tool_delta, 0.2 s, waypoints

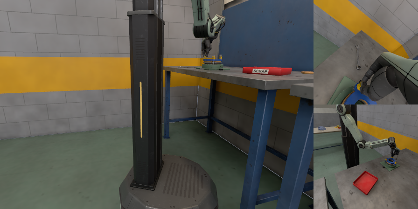R 390 -31 1451, 0 100 0, -21 0 98, 0, tips 17 42 148, 22 71 150, 8 53 82, -13 49 73. Base. Camera 942, 0 26 97, 100 -1 0

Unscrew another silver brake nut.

R500500500501500462499t508537483i507462480m500500496r500501497 B500500500
